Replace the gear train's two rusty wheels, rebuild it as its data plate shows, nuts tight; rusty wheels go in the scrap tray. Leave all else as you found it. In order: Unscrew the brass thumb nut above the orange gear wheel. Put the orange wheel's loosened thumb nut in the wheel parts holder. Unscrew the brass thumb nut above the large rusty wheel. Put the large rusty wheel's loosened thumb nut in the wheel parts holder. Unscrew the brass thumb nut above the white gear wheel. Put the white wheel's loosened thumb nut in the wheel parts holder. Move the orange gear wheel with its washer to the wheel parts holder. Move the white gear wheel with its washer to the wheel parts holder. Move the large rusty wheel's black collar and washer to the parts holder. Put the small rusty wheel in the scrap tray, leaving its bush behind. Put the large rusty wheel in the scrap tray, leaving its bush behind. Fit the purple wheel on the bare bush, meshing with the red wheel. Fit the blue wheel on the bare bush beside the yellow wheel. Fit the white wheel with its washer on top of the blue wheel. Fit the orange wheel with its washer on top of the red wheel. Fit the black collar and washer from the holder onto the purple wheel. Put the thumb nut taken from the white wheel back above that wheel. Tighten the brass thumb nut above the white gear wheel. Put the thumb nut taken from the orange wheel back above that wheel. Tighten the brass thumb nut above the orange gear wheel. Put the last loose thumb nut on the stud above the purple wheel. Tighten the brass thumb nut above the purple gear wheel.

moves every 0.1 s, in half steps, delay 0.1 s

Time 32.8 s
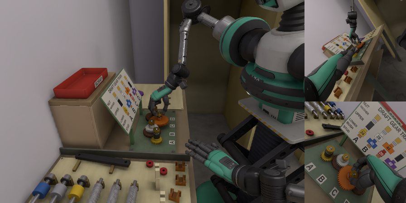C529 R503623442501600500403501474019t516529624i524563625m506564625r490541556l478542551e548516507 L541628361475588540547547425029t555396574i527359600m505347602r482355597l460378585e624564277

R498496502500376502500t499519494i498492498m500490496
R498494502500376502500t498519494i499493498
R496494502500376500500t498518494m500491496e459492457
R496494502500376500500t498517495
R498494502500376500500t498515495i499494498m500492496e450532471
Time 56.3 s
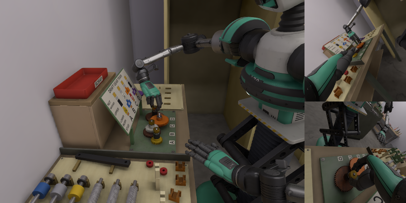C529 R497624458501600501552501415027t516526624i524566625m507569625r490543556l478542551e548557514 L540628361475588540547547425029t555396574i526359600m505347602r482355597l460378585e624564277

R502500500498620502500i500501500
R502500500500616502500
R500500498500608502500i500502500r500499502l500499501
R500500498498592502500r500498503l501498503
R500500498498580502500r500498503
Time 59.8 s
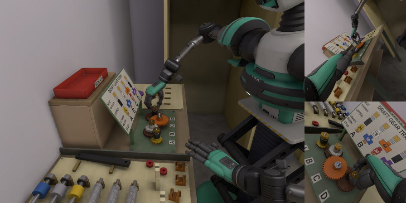C529 R498623458501600500411501454017t516531623i523561624m506565625r490541557l479541552e573545527 L541628361475588540547547425028t555396574i526360602m505347602r482355597l460378585e624564277

R496500502498428500500m500489496
R494500502498428500500t499522492r500502499
R494500500498426502500t499520493i498492498m500490497
R494500500498416502500t498517494i499494498m500492497
R494500500498402500500t497515496i499495499m500493498
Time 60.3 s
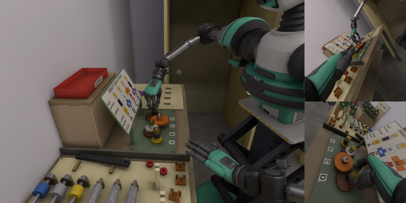C529 R498623459500600501454501411017t516530624i524560625m506564625r490543556l478542551e571546526 L541628361475588540546547425029t555396574i527359601m505347602r482355597l460378585e624564277

R494500500500390500500t497511497i499497499m500495498e428534471
R494500498498382500500t496509498i499498500m500496499
R492498498500378500500t496507498i499499500m500497499
R492500498500376500500m500498499
R494500496500376500500t496507498e413524435
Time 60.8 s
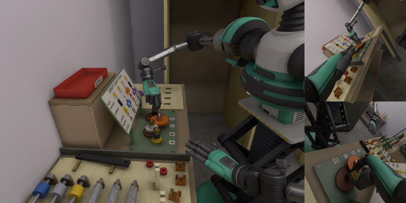C529 R498623459500600501546501411019t516529624i523562625m506565625r490543556l478542551e555554519 L541628361475588540547547425029t555396574i527359601m505347602r482355597l460378585e624564277

R494500496500376500500m500497499
R494498494500398498500t498504499i500498500m500498500
R496498494500442498500t500501500i500499500m500499500
R498500494500502500500t500499500i500501500m500501500
R500502494500562500500t499498500m500501500
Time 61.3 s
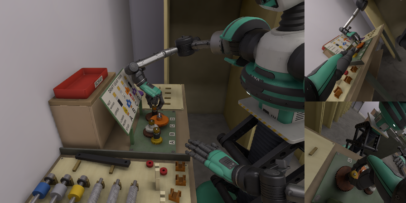C529 R497623459500600500595500468020t517529624i524564626m507566626r490543556l478542551e540558506 L540628361475588540547547425029t555396574i527359600m505347602r482355597l460378585e624564277

R500504496500602500500t499498500i499501500m500502500
R500502498498618498500t499498500i499502500m500503500e569478559
R502498500498622500500t500497500i499502499m500503500
R502498500498624500500
R502498500498622500500t500498500
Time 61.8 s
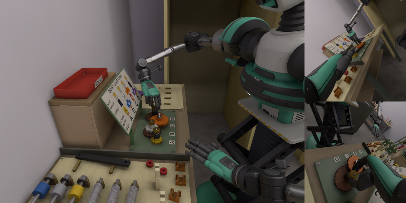C529 R497624459500600501536501407028t516524624i523566625m507569625r490543556l478542551e552555517 L540628361475588540547547425029t555396574i527359600m505347602r482355597l460378585e624564277

R502498498498618500500t499500500i501503500r500498502l500499502
R502498498498610500500r500499504l500499503
R500500498498594500500r500498507l501497504
R500500500500580502500l501498505
R500500500500574500500r500500504l500500503
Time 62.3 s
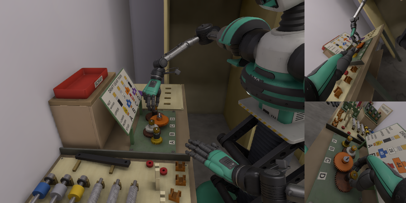C529 R497624459501600500447501415030t515524624i524570625m507570625r490541561l479540554e570547526 L541628361475588540547547425029t555396574i527359600m505347602r482355597l460378585e624564277

R500500498500572500500r500500502l500500503
R500498498500572500500r500500502
R500498500500574502500l501499502
R498498500500580502500r500500502
R496498500498592502500r500499501l500500501
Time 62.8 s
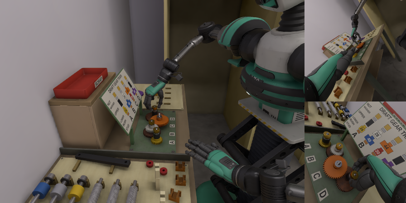C529 R497624458501600500408501461030t515524624i524570625m507570625r490541565l479539558e573545527 L540628361475588540547547425029t555396574i527359600m505347602r482355597l460378585e624564277

R496498500498604502500r500499501
R496498500500614502500e424544471
R498498500500620500500
R496496500502624500500
R498500500500624498500t500503500i500497500m500496500
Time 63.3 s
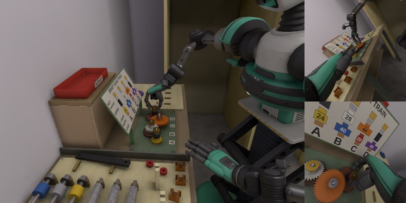C529 R497623458499600498413500550030t515524624i524570625m507570625r490540566l478539559e560553521 L541628361475588540547547425029t555396574i527359600m505347602r482355597l460378585e624564277

R498498498500624498500t500504500i500495500m500495500
R500498498502612496500t500504500m500495500e429538433
R502498498502572496500t500504500i500496500m500499499
Rt501511497i499495499m499493497r500500499l501500499
Rt502525491i498489496m499485494r500500497l501501498
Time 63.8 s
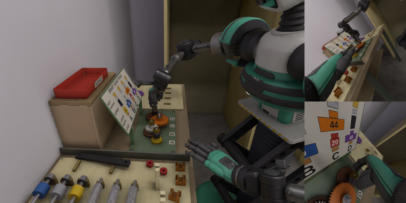C529 R496623458499600500480500598022t515529624i524564625m507567626r490540566l478539559e542564507 L540628361475588540547547425029t555396574i527359600m505347602r482355597l460378585e624564277

Rt503526489i498488495m499484493l501501497
Rt502524490r500500497
R502500500500472500500t501524490i498488496m499483493r500500497l500500498
R502500500500428500500r500500497l500500498
R502498500500392500500t500519493i499491497m499485494r500500497l500500498
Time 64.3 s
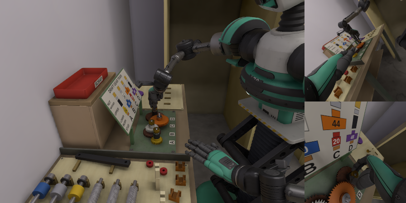C529 R496623458500600500468500595016t517532623i523562624m506566625r490540562l479540556e542563507 L540628361475588540547547425029t555396574i527359600m505347602r482355597l460378585e624564277

R502500502500378500500t499514496i500494499m500489497r500500497l500501498
R502500502500376500500t499515495m500489496l500501498
R502500502502376500500t498516495r500501497l500501498
R502502502502380500500t498516495i499496498m500490496l500501498
R500502502500386500500t497512496i499498499m500492497
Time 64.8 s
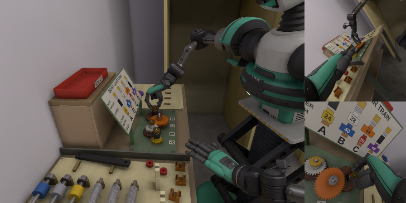C529 R497623458501600500402501522017t517531624i524561625m506565625r490541558l478541552e561553522 L541628361475588540547547425029t555396574i527359600m505347602r482355597l460378585e624564277

R500502504498396500500t497509498i499500500m500494498r499501499l500501499
R498502504498410500500t497510497i500499500
R498502502498422500500t497514496i500497499m500492497r500502499
R498502502498428500500
R496502502498428500500
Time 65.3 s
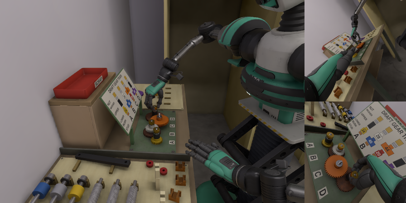C529 R498623458501600501417501445018t516530624i523561624m506565625r490542556l478542551e574545527 L541628361475588540547547425029t555396574i527359600m505347602r482355597l460378585e624564277

R496502502498426500500
R496502502498424500500
R494502500498416500500
R494500500498402500500 Li500500499
R494500500498390500500e428534471
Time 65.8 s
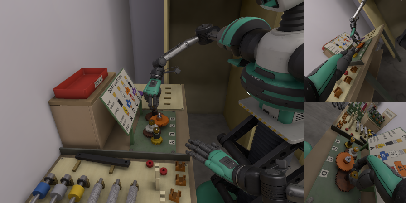C529 R498623459500600501468501405017t517530624i524561624m506564625r490543556l478542551e569547525 L541628361475588540546547425029t555396574i527359600m505347602r482355597l460378585e624564277

R494500498498382500500t496515495
R494500498500378500500 Li500496495
R494500496500376498500
R494500496500376498500t495516495i499496499m500491497e409526433
R494500494500376498500
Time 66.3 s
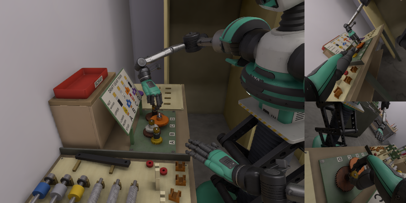C529 R497623460500600500563501423017t517530624i524562624m506565625r490543556l478542551e551556516 L541628361475588540547547425028t555396574i526360601m505347602r482355597l460378585e624564277

R494498494502398500500t497509497i499497499m500495498
R496500492502442500500t500501500i500499500m500499500
R498502492500502500500t500499500i500501500m499500500
R500504494498562498500t499498500i500501500m500501500
R500504496498602498500t499498500i500501500m500502500
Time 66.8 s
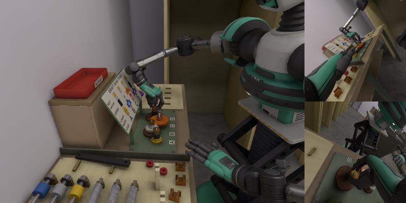C529 R497623459499600500592501461021t518529624i524564625m506566626r490543556l478542551e540558507 L541628361475588540547547425028t555396574i526359601m505347602r482355597l460378585e624564277

R500502498500620498500t499498500i500501500m500503500e569478559
R502500498500622500500t500498500i499501500
R502498498498624500500i499502499
R502498498498622500500i500501499
R502498500498618500500
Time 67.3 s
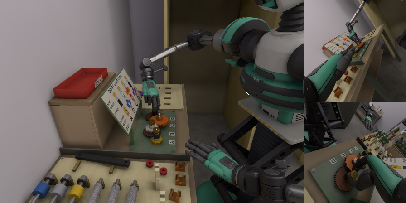C529 R497624459500600501515501401027t517525624i523566624m506569626r490543556l478542551e556554520 L540628361475588540547547425028t555396574i526359601m505347602r482355597l460378585e624564277

R502498498498610500500
R502498498498594500500t501501499
R500500498498580500500t500501500i500501501m500501500r500498502l500499502
R500500500500574500500t499500500
R500500498500574500500r500499502
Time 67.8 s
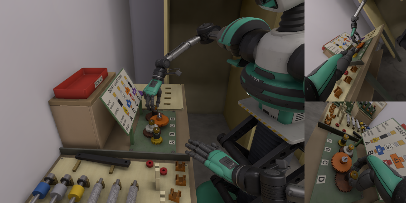C529 R497624459501600500437501422028t517525624i524567625m506569626r490542557l478542552e572546526 L541628361475588540547547425028t555396574i526359601m505347602r482355597l460378585e624564277

R500498498500574502500r500500501
R498498500500572502500r500500501l501500501
R498498502500578502500i500501500r500500502l500500502
R496498500500592500500t499499500r500499504l500500503
R496498498500604500500i500502500r500499504
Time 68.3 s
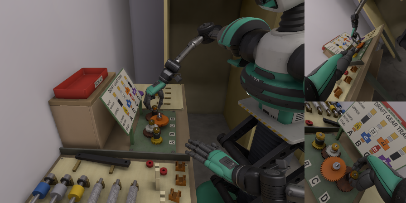C529 R497624458501600500403501475029t516525624i524568625m506570626r490541559l478541554e573546526 L541628361475588540547547425029t555396574i526359601m505347602r482355597l460378585e624564277

R496498500500614502500r500499504l501498503e422544469
R498498500500620502500r500500504l501499503
R498496500500624500500l501499503
R500500500500624498500t499502500i500498500m500496499
R500500500502624498500t499504500i500496500m500494499l500499501
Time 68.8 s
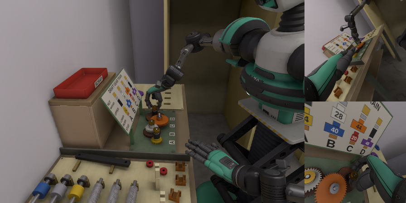C529 R496623458499600498426501567030t516524624i524569625m506570626r490540565l479540559e555556519 L541628361475588540547547425029t555396574i526359601m505347602r482355597l460378585e624564277

R500500498502612498500e429538431
R500498498502572496500t500503500i500496500m500499500
Rt500503501m499500500
R504500500500506498500t501505499i499498499m500495498
Rt502521493i498491497m499487495r500500498l500501498
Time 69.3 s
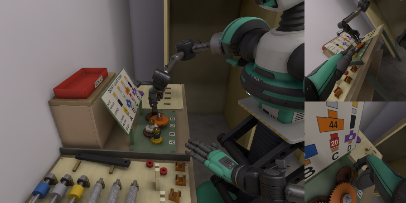C529 R496623458500600500480500598022t515529624i524564625m506568626r490540566l478539559e541564506 L540628361475588540547547425029t555396574i526359600m505347602r482355597l460378585e624564277

Rt504534484i497484494m499480491r500500497l501500497
Ri498484494m499480491l501501497
R502498500500470498500i498484494m499479491r500500497l501501497
R502498500500426500500t502530487i498485495m500480492r499500497
R502498500500392500500t501527489i498486496m500482493l500500498
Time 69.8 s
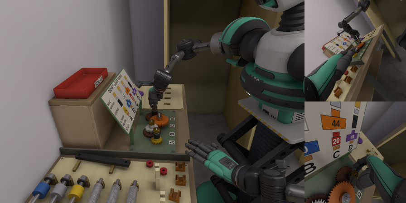C529 R496623458500600500468500595016t518533623i524562624m505566625r491540562l479540556e542563507 L540628361475588540547547425029t555396574i526359600m505347602r482355597l460378585e624564277

R502498500500380500500t499523490i498489496m501485494r500500497l500500498
R500500500500378500500t498518493i499493497m500488495l500500498
R500500502500376502500t497513496i499496499m500491497r500501497l500501498
R500500502500382502500t496509497i500499500m500494498l500501498
R500500502500390500500
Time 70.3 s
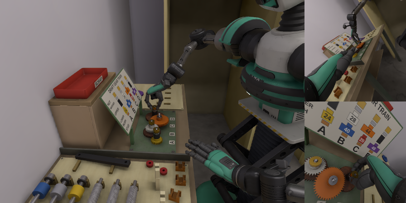C529 R497623458501600500402501522017t517530624i524561624m506565625r490541558l479541553e561553522 L541628361475588540547547425029t555396574i526359600m505347602r482355597l460378585e624564277

R500500502500398500500r500501499
R498500502498410500500t497511497l500501499
R498500502498420500500t498516495i499496499m500491497r500501499
R498500502498424500500t498520494i499494498m500490496r499501499
R496500502498426500500
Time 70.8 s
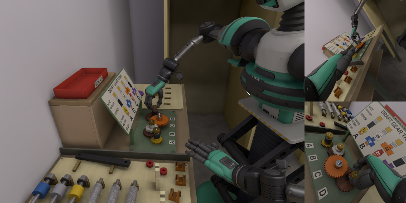C529 R498623458501600501416501445018t516530624i524561624m506565625r490542556l478542551e574545527 L541628361475588540547547425029t555396574i526359600m505347602r482355597l460378585e624564277

R496500502498426500500m499489496
R496498500498426500500t497518494m499490496r500501500
R494498500498416500500t497516495i499496499
R494498500498402498500t497515495m500491497
R494498500498390498500t496514496i499497499m500492497e426534471
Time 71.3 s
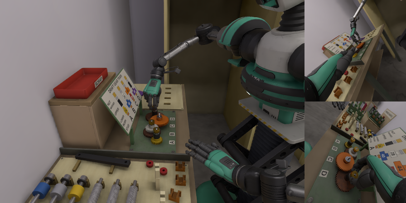C529 R498623459500600501468501405017t516530624i524561624m506564625r490543556l478542551e570547526 L541628361475588540546547425029t555396574i526359600m505347602r482355597l460378585e624564277

R494498498498382500500 L498500500
R494496498500378500500t496513496
R494496496500376500500t495513496m500493497
R494496496500376498500t495512496i500497499
R494496494500376498500e421518433
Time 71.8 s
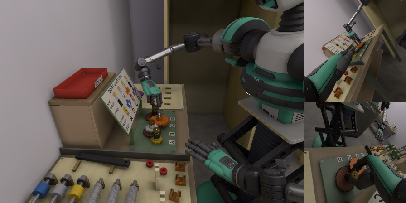C529 R497623460499600500564501423018t516530624i523561624m506565625r490543556l478542551e551555516 L541627361475588540547547425029t555396574i526359600m505347602r482355597l460378585e624564277

R494494494502398498500t496513496m500492497
R496490492502442500500t496515496i499496499m500491497
R498488492t496516495i499495499m500489496
Rt496515495
R500494494500500498500t496513496i499496499m499489496
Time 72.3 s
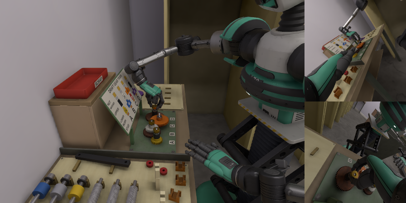C529 R497622460499600500595501470018t515531624i524562625m507566626r490543556l478542551e539558506 L540628361475588540547547425029t555396574i526359600m505347602r482355597l460378585e624564277

R500494492t496510497i499497499m499491497
Rt497508497i499498499
Rt497506498i500499500m500493498
Rt499503499i500499500m500497499
Rt500501500i501500500m500501500
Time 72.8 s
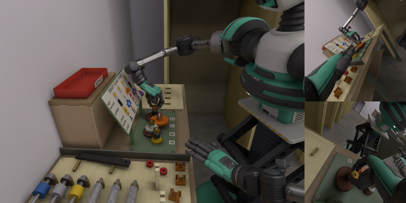C529 R497622460500600500595500470019t514530624i524562625m507566626r490543556l478542551e539558506 L540628361475588540547547425029t555396574i526359600m505347602r482355597l460378585e624564277

Rt500499500i500501500m500501500
Rt500499500i500502500m500502500
Rt499498500i499502500m500503500 Li500500499
Rt499497500i499504500m500504500
Rt499496500
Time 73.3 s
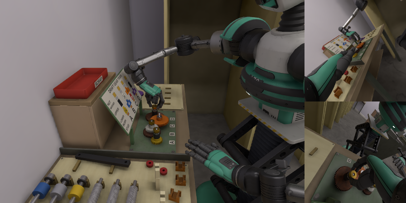C529 R497621459500600500595500470025t515527624i524565625m507569626r490543556l478542551e539558506 L540628361475588540547547425028t555396574i526360601m505347602r482355597l460378585e624564277

Rt500498500 Li501496495
Ri500502500m500500499r500500503l500500502
R500500500t501499500r500500504l501498505
R500508500m500499499r500499504l501497505
R500516500r500498506l501498505
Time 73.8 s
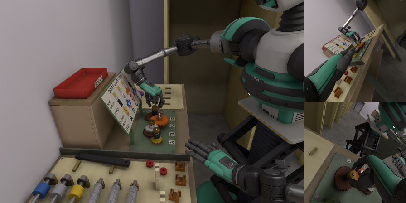C529 R497621459500600500595500470030t515524624i524569625m507571626r490543559l478541554e539558506 L540628361475588540547547425028t555396574i527360601m505347602r482355597l460378585e624564277

Rr500497504l500500503 Li500497496
R500506502500506500500r500498503l500500502
R500500500500540500500r500500502l500500502
R502502500500582500500r500500502
R502500500500608500500
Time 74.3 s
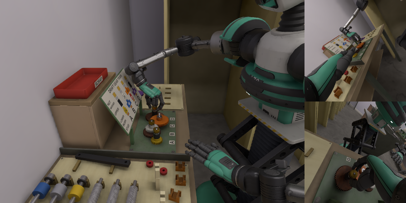C529 R497624458500600501589500454031t515524624i524569625m507570625r490540565l478540559e540558507 L540628361475588540547547425028t555396574i526359601m505347602r482355597l460378585e624564277

R502498502498616500500
R502498500498616500500
R502498498498616500500
R502498498498618500500
R500498498498616502500t500502500i500498500m500498500
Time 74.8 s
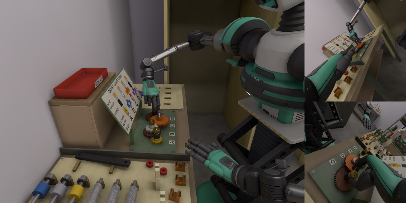C529 R497624459501600501512501401031t515524624i524569625m507570625r490540566l478540559e557554520 L540628361475588540547547425028t555396574i526359601m505347602r482355597l460378585e624564277

R502500500500604502500t500505500i500495500m500495500
R502500498500590500500
R500498498498578500500t500504500i500495500m500495500
R498498496498552502500t500504499i499498499m500498499
R500498498t502521493i498491497m499491496r500500498l501500499
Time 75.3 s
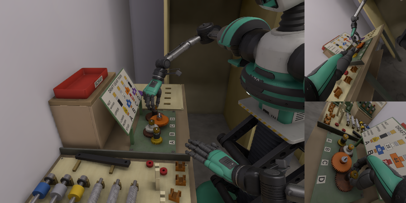C529 R497624459501600500437501422022t515527625i524564625m507565625r490540566l478540559e571546526 L540628361475588540547547425029t555396574i526359601m505347602r482355597l460378585e624564277

Rt504537484i497484494m499484492r500500497l501500497
Rt505541480i498482493m499482491
Rt505540480i498481492m499481491r500500497
Rt504538482i498482493r500500497l501500498
R498496498t503535484i497485494m499483492l501500498
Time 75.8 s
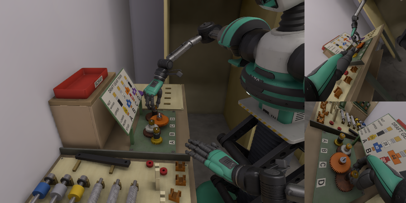C529 R497624459500600500433500425017t516530624i524561624m506564624r490540562l479540556e573545526 L541628361475588540547547425029t555396574i526359601m505347602r482355597l460378585e624564277

R498496498500486500500t502530487i497488495m500486494r500500497l500500498
R498496498500458500500t502525491i497491497m500489496l500500498
R498496498500434500500t501520493i498493498m499491497r500501497l500500498
R498496498498416500500t501517495i498494499m499493498l500501498
R498496498498400500500t500514496i499495499m500494498r500501498l500501498
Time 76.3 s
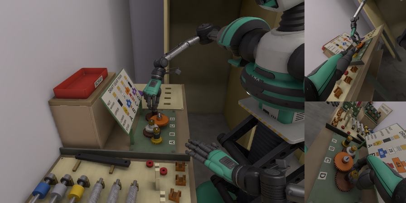C529 R497623459500600501458501409018t516530624i524561625m506564625r490540558l479540553e570547526 L541628361475588540547547425029t555396574i526359600m505347602r482355597l460378585e624564277

R498496498498388500500t500513496r500501499e423536467
R498496498500382500500r500501499l500501499
R496494498500380500500t500515496i499494498m500493497
R498496498500380500500t499517495i499493497m499492497r499501499e413528443
R498496498500382500500t500518494i499492497m499491496r499501499
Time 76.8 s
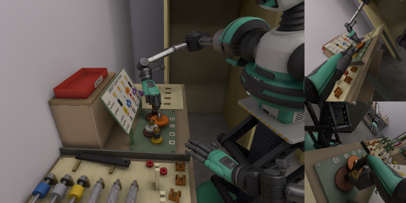C529 R497623459500600501558501418018t516529624i524562625m506564625r490542556l478541551e550556515 L540628361475588540547547425029t555396574i526359600m505347602r482355597l460378585e624564277

R496494498500382500500t500519494
R496492496500402498500t500521493i498491497m500490496r500501499
R498490496500442498500t500522492i498489496m500488495
R498488496t500522492r500501500
R500490496
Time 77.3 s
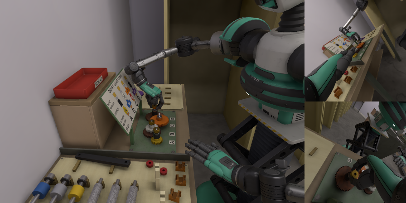C529 R497623459500600501595500469018t516530624i524562625m506564625r490543556l478542551e540559506 L540628361475588540547547425029t555396574i526359600m505347602r482355597l460378585e624564277

hold
Rt500521493
hold
R500494496
R502478500498506500500t499520494i498490497m499489496
R506460504498516500500
R528456528498548500500t500519494i498491497e553470551
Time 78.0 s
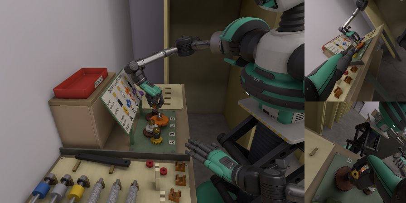C529 R497621459500600501595501468018t515530624i524561625m506564625r490543556l478542551e540558506 L540628361475588540547547425029t555396574i526359600m505347602r482355597l460378585e624564277

R553470555498580498500t501518494i498492498m500490496e601460582
R567486573498606498500t502516495i499494498m500491496e639450594
R571502575498616498500t501515495i499494498
R567510569498622498500t501514496m500492497
R563514565498622498500
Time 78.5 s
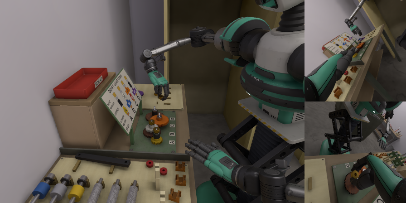C529 R508615472500600501554501416018t514529624i524561625m506564625r490543556l478542551e564548524 L540628361475588540547547425029t555396574i526359600m505347602r482355597l460378585e624564277

R559522561498622500500t502517495i499493498m500491497
R557532561498622500500m500491496e648434496
R551554555498620500500e614444484
R541572545498616500500e570450483
R528576530498594500500e512458488
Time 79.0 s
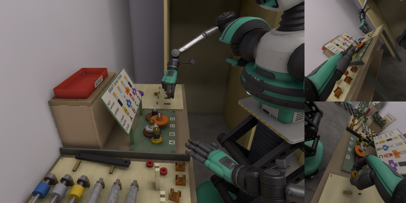C529 R522622487500600500454500411018t514529624i524561625m506564625r490543556l478542551e600532527 L541627361475588540547547425029t555396574i526359600m505347602r482355597l460378585e624564277

R512566514500568500500
R504550504500536500500
R500534498
R500518502
Rt501513496i498495498m500493497
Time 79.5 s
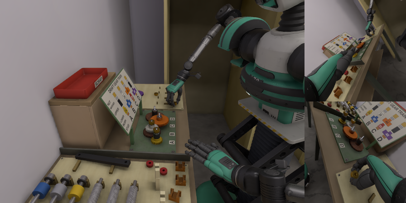C529 R526637491500600500416500445018t514529624i524561625m506564625r490543556l478542551e597526526 L540628361475588540547547425029t555396574i526359600m505347602r482355597l460378585e624564277

Rt500505499i499498499m500497499
Rt500499500i500501500m500501500
Rt500499500m500501500
Rt500499500i501502500m500502500
Rt500498500i500502500m500502500
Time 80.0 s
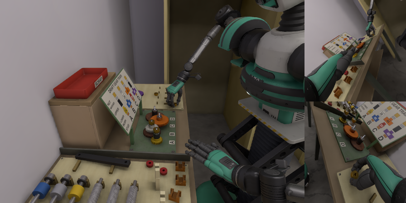C529 R527638491500600500417500445021t514527624i524562625m507566625r490543556l478542551e597527526 L540628361475588540547547425029t555396574i526359600m505347602r482355597l460378585e624564277

Rt500495500i500506500m500505500r500500501l500500501
Rt501493500i500509500m500506500r500498503 Li500500499
Rt501495500r500497504l501498505
Rr500499505l500499503
Rr500499503l501498506 Li501496495
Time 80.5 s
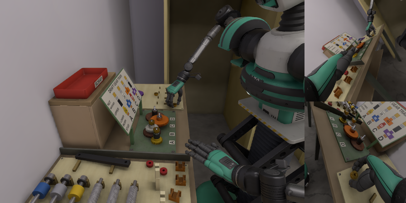C529 R527638491500600500417500445035t515521624i524571625m507572625r490541559l478541553e597527526 L540628361475588540547547425028t555396574i526361602m505347602r482355597l460378585e624564277

Rr500500502
Rr500500502
Rr500500502l500500502
Rr500500502 Li500497496
Rr500500502
Rr500500502
Re506506500
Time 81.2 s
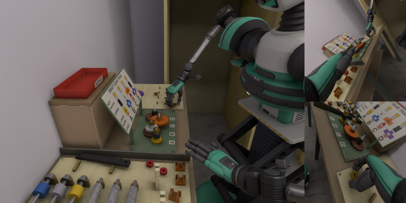C529 R527638491500600500417500445037t515520624i524572625m507573625r490540564l478539560e597527526 L540628361475588540547547425028t555396574i527360601m505347602r482355597l460378585e624564277

Re514512502
Re520518502
Re522520502
R500500502e524524502
Re528528502
